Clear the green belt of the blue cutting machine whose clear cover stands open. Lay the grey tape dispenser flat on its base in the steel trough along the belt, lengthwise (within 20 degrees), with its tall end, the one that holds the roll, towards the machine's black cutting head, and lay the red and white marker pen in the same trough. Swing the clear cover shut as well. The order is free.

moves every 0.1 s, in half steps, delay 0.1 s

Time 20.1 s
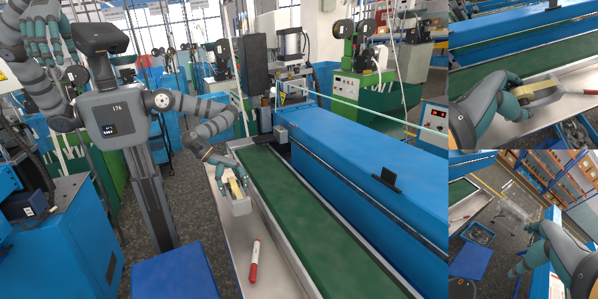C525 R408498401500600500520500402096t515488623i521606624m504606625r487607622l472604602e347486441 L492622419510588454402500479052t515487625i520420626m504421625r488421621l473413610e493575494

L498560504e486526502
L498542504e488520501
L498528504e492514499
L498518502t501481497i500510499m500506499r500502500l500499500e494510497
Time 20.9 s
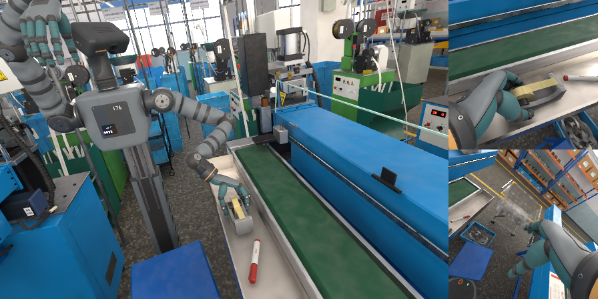C525 R408498402500600500520500402096t515488623i521606624m504606625r487607622l472604602e347486441 L492634419510588453402500479056t515490624i521419626m504419625r487420622l473413610e490581495

Lt500502500i500497500m500497500r500497500l499496499
Lt500508500i500492500m500492500r500492500l499492497
Lt500505500i500494500m500494500r500494500l500492497
Lt500502500i500497500m500497500l500493497
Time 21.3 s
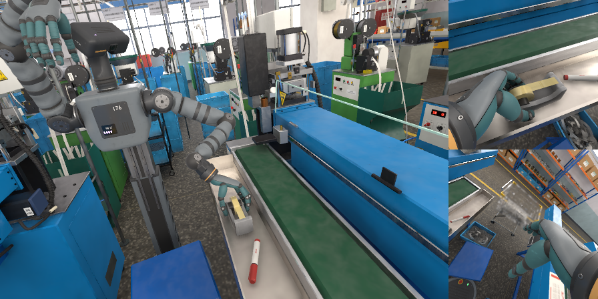C525 R408498401500600500520500402096t515488623i521606624m504606625r487607622l472604602e347486441 L492635419510588453402500479066t515494625i521413626m504414625r487414622l473409609e490581495

L498496502l500496498
Ll499498499
Lt500499500l499500500
Lt500499500l499500500
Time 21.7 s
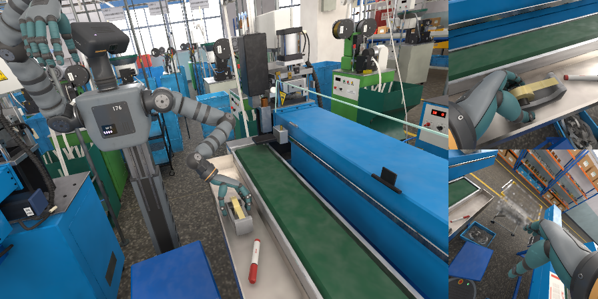C525 R408498401500600500520500402096t515488623i521606624m504606625r487607622l472604602e347486441 L492635419510588453402500479067t515494624i521412626m504412625r487412622l473409608e490580495

Ll499500500
L498494502l500501500
L498482502l500501500
L498464502t500498500i500501500m500503500r500503500l500501500
L498434502t500492500i500507500m500508500r500508500l499505500
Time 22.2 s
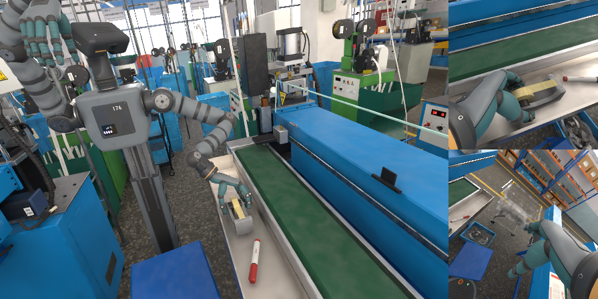C525 R408498401500600500520500402096t515488623i521606624m504606625r487607622l472604602e347486441 L492629419510588453402500479065t515493624i521413626m504414625r487413622l474414610e491579495

L498404502t500488500i500510500m500512500r500512500l499507499
L498386502t500489500i500511500m500512500r500512500e522452488
L502376500500500498500t500491500i500510500m500505500r500505500e522450486
L518378500500500496500t500497500i500506500m500504500r500504500e517448490
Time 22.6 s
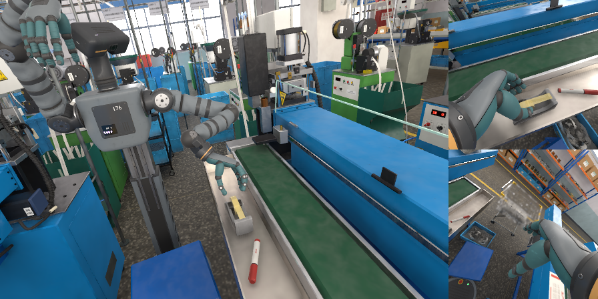C525 R408498401500600500520500402096t515488623i521606624m504606625r487607622l472604602e347486441 L492607419510588453402500479042t515482625i521424626m504426626r487425622l473421609e496569493

L539384497501500494500t500497500l500504500e515442496
L563396495503500490500i500503499m500503499e513438508
L581410494503500488500t501491498i500506499m500504499
L591420493501500488500t500499500i501500500m500501500
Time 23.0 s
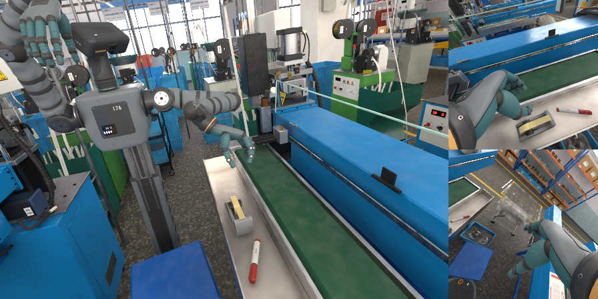C525 R408498401500600500520500402096t515488623i521606624m504606625r487607622l472604602e347486441 L506584417516588455402507479034t515478624i521430625m504429625r487427622l473425609e499555494

L596424491502500486500i500498500m500499500
L598424491502500484500
L598424491502500484500i500499500m500499500
L598426491502500484500
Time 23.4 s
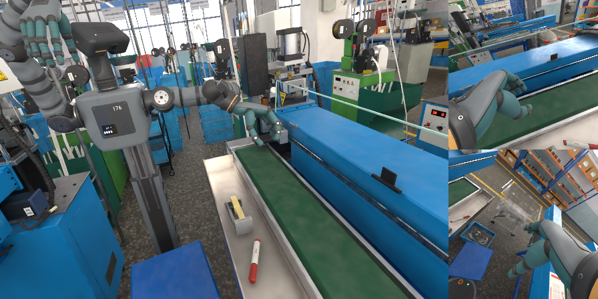C525 R408498401500600500520500402096t515488623i521606624m504606625r487607622l472604602e347486441 L528567415524587457404517480036t515478624i521428625m504428625r487427622l473425609e499552495

L598428491502500484500
L598428491504498484500
L596426489504498484500
L594426489502500484500
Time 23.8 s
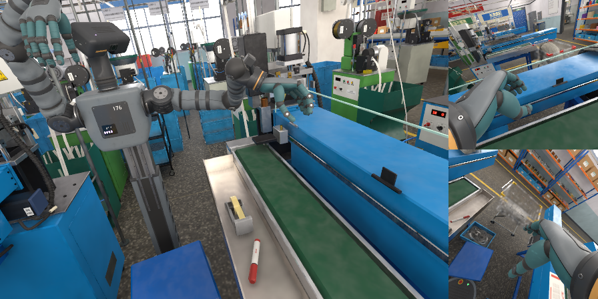C525 R408498401500600500520500402096t515488623i521606624m504606625r487607622l472604602e347486441 L551551413533585459406527480036t515478625i521428625m504428625r487427622l473425609e498556482

L594428491502500484500
L590448493502500484500
L581472496502500486500t500497500i500502500m500502500r500503500l500502500
L562510501t500491500i500508500m500508500r500509500l500508500
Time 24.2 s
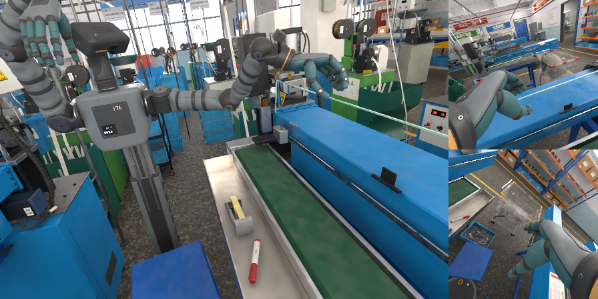C525 R408498401500600500520500402096t515488623i521606624m504606625r487607622l472604602e347486441 L572540412540583460408535481035t515478625i521428625m504428625r487427622l473425609e497550470

L542544505501498494500t500498500i500501500m500500501r500506500l500506500
L522560505t500491498i500504499m500502499r500505500l500506500
L506560503t500497500i500503500m500503500r500503500l500502500
L494550501t500496500r500504500l500504500
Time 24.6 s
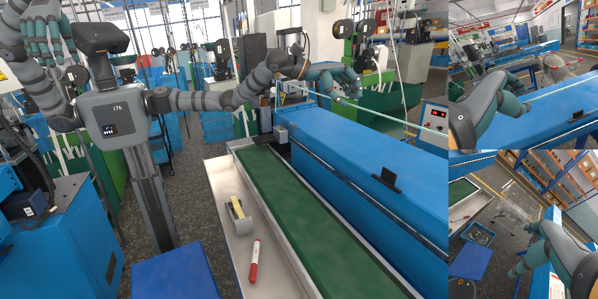C525 R408498401500600500520500402096t515488623i521606624m504606625r487607622l472604602e347486441 L578552413542582461409538481022t515470624i521433625m504432625r487435622l473433609e497554473

L492536501500500500500i500503501
L494518501i500502500m500502500e501502506
Lt500492498i500504499m500502499
Lt500499500i500503500m500502500
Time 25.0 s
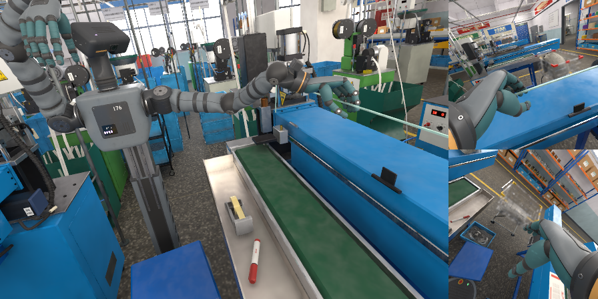C525 R408498401500600500520500402096t515488623i521606624m504606625r487607622l472604602e347486441 L578557413542582461409538481017t515468624i521437625m504436625r487438622l473436609e497556476

Lt500496499i500503499m500501500
Lt501490497i500506498m500503499r500504500l500504500
Lt502483494i499509497m500504498
L496500503t501486495i499506498
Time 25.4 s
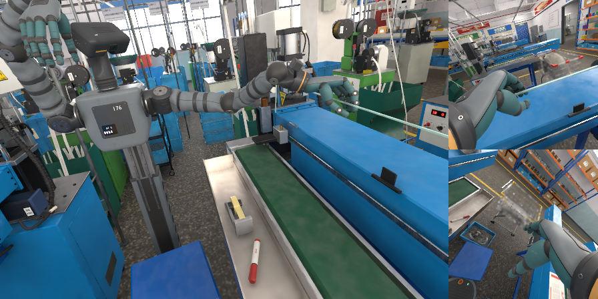C525 R407498401500600500520500402096t515488623i521606624m504606625r487607622l472604602e347486441 L578557412542582461409537481007t515463623i521444623m504439624r487440622l473438609e497556476

L496498503i500504499r500503500l500503500
Lt499508502i501494502m500498502r500497500l500497500
Lt499509503i501493502
Lt499510503i500493502
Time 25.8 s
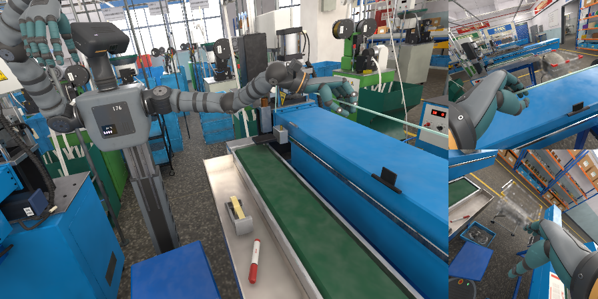C525 R408498401500600500520500402096t515488623i521606624m504606625r487607622l472604602e347486441 L577557412542582461409537481011t515466624i521440625m504439625r487440622l473438609e497556476

Lt500505502i500498501
L488498501500500496500t501500500i500501500
L476500497501500492500t500498499
L460504495504500486500t500497499
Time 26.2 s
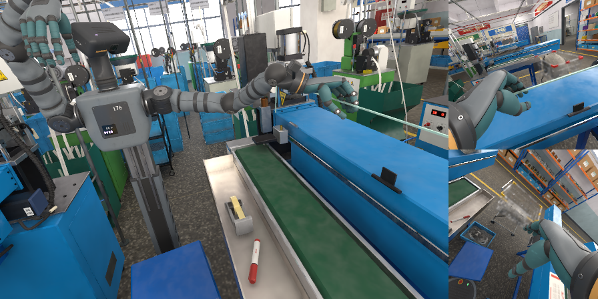C525 R408498401500600500520500402096t515488623i521606624m504606625r487607622l472604602e347486441 L576557412545581461410540481016t515469625i521438626m504439625r487438622l473436609e498557478

L441508491504500480500
L429514488505500476500i500502500
L427522487505500476500
L431530488505500474500i500501500
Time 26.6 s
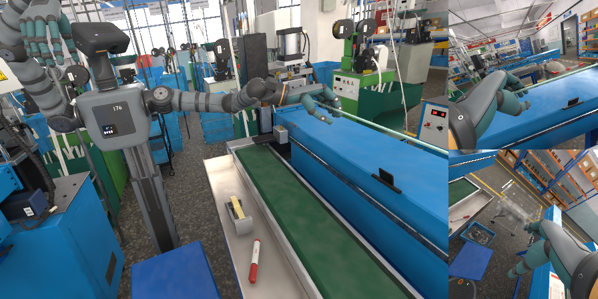C525 R407498401500600500520500402096t515488623i521606624m504606625r487607622l472604602e347486441 L562560409558573464419555482014t515468624i521439626m504439625r487438622l473436609e498559485

L435536488505500474500
L443542491505500474500
L449550492505500474500
L453554492505500474500t501496499
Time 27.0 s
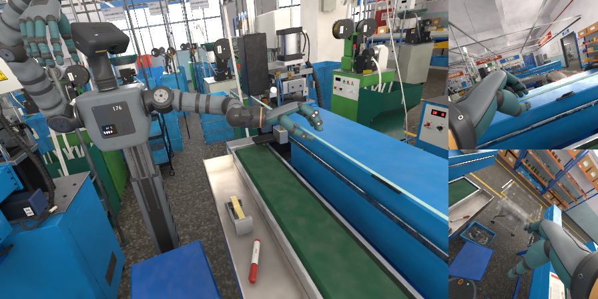C525 R408498401500600500520500402096t515488623i521606624m504606625r487607622l472604602e347486441 L550570406571562467431571485017t514471625i521439626m504439625r487438622l473436609e497564487

L459558493505500474500e489534489
L468556496505500476500t502494499
L476548497504500480500t502494499
L482542500504500482500t502493499
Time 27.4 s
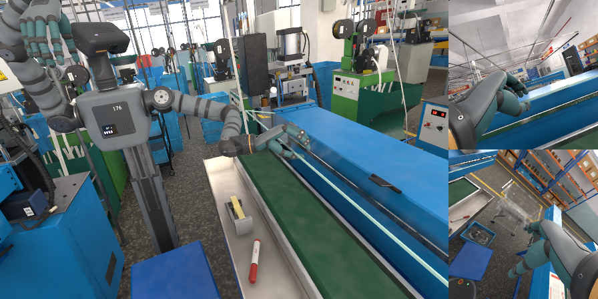C525 R408498401500600500520500402096t515488623i521606624m504606625r487607622l472604602e347486441 L544582405581550469445582488016t514470625i521439626m504439625r487438622l473436609e495572485

L488536501504500484500
L492532501503500488500t502495499
L492526501501500490500
L494516501501500494500
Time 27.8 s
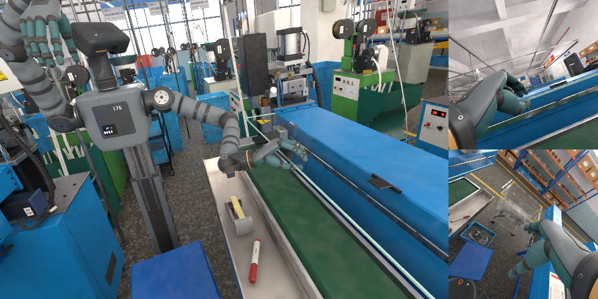C525 R408498401500600500520500402096t515488623i521606624m504606625r487607622l472604602e347486441 L542590405586542470454588490013t515467624i521439626m504439625r487438622l473436609e492577483

L496506502
hold
Lt500501500
Lt499503500
hold
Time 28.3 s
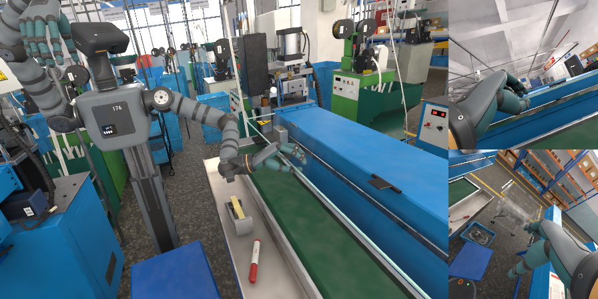C525 R407498401500600500520500402096t515488623i521606624m504606625r487607622l472604602e347486441 L542590405586541470454588490011t516465624i521439626m504439625r487437622l473436609e492578483

L496498502t499505501i500497500m500498500r501499499l500498500
L484498500t499509501i500492500m500492500r501494499l500492500
L470498496t500514501i500487500m500487500r501491499l500489500
L459494493500498502500t500517500i500483500m500484500r500484500l500487500
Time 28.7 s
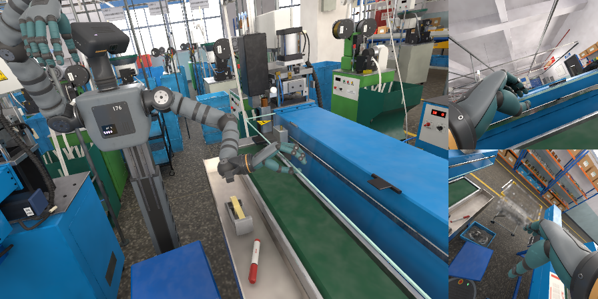C525 R408498401500600500520500402096t515488623i521606624m504606625r487607622l472604602e347486441 L539591404586542470454588491027t515474625i521432626m504432625r488432621l473430609e491578482

L451484492497498506500t500518500i500482500m500482500r500483501l500482500
L443468489496500514500t500518500i500482500m500482500r499481501l500481498
L441452491495500522500t500518500i500483500m500483500r500482500l500483496
L445442491493500527500e501490476
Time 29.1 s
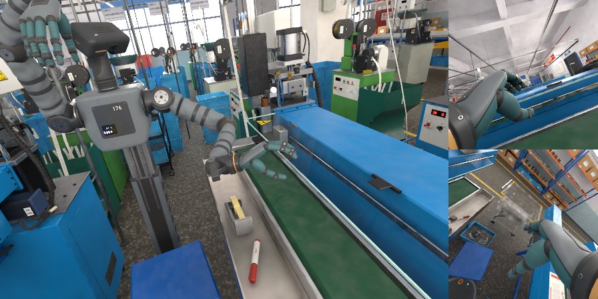C525 R407498401500600500520500402096t515488623i521606624m504606625r487607622l472604602e347486441 L528585402581549470445583488071t515496625i521410626m504410626r488410622l473408608e490580479

L451444492493500527500t500507499r500493499e500488470
L463456494496500520500l500499500
L476472497499500512500m500499500
L490486501499500506500l500499500
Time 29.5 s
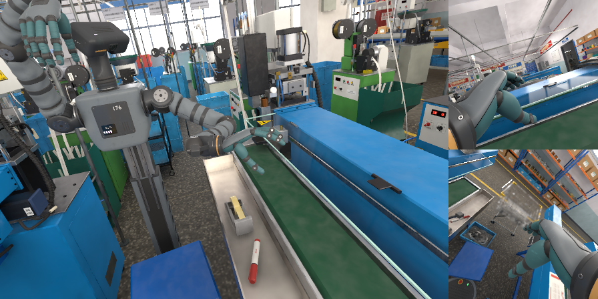C525 R407498401500600500520500402096t515488623i521606624m504606625r487607622l472604602e347486441 L520576400573560468434573485084t515503624i521404626m504404625r488403621l472403606e490578474

hold
hold
hold
hold
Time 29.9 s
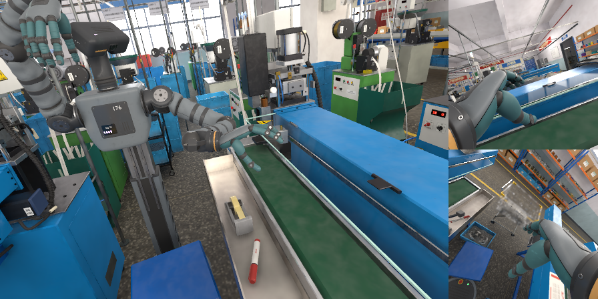C525 R408498401500600500520500402096t515488623i521606624m504606625r487607622l472604602e347486441 L519575400572561468432572485084t515503624i521404626m504404626r488403621l473403606e490578474

hold
hold
hold
hold
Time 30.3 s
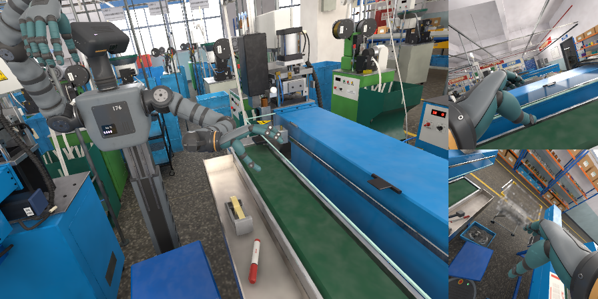C525 R408498401500600500520500402096t515488623i521606624m504606625r487607622l472604602e347486441 L519575400572561468432572485084t515503624i521404626m504404626r488403621l473403606e490578474

hold
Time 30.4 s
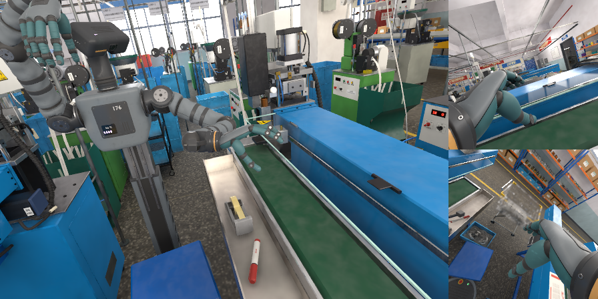C525 R408498401500600500520500402096t515488623i521606624m504606625r487607622l472604602e347486441 L519575400572561468432572485084t515503624i521404626m504404626r488403621l473403606e490578474

L496498502
done
